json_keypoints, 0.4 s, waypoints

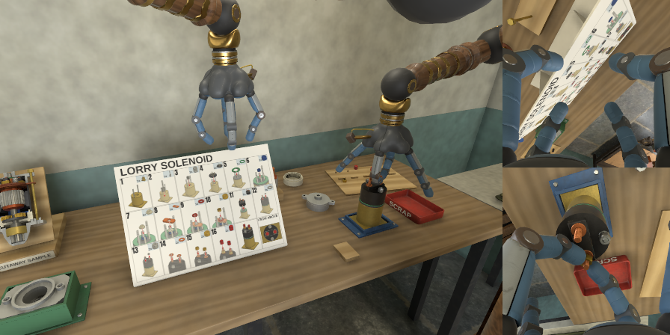R 407 -46 151, 0 0 -100, 52 -85 0, 10, tips 0 -15 162, 129 0 171, 0 15 162, -129 0 171. L 505 384 319, 0 0 -100, -17 -99 0, 83, tips 0 51 179, 52 0 179, 0 -51 178, -52 0 179. Base. Camera -191 553 569, 86 -28 -43, -32 -95 -3
{"right": {"points": [407.2, -46.2, 270.7, 398.9, -33.5, 150.7, 414.7, -59.1, 150.7], "thumb": [0.0, -14.8, 162.3], "index": [128.5, 0.0, 171.2], "middle": [0.2, 14.9, 162.4], "ring": [-128.5, -0.1, 171.2]}, "left": {"points": [504.5, 384.1, 439.1, 495.9, 333.4, 319.1, 513.1, 435.0, 319.1], "thumb": [0.0, 51.4, 179.2], "index": [51.7, 0.2, 178.8], "middle": [0.2, -51.3, 178.4], "ring": [-51.6, 0.3, 179.0]}, "base": [0.0, 0.0, 0.000]}

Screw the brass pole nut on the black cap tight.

{"right": {"points": [406.7, -45.7, 270.6, 391.5, -37.3, 150.6, 421.4, -55.1, 150.6], "thumb": [0.0, -17.6, 162.5], "index": [129.2, 0.0, 171.7], "middle": [0.0, 17.6, 162.8], "ring": [-129.2, -0.1, 171.7]}, "left": {"points": [504.4, 384.3, 438.9, 495.8, 333.5, 318.9, 513.0, 435.3, 319.0], "index": [51.2, 0.2, 178.7], "middle": [0.2, -51.1, 178.4], "ring": [-51.7, 0.3, 178.9]}, "base": [0.0, -0.2, 0.000]}
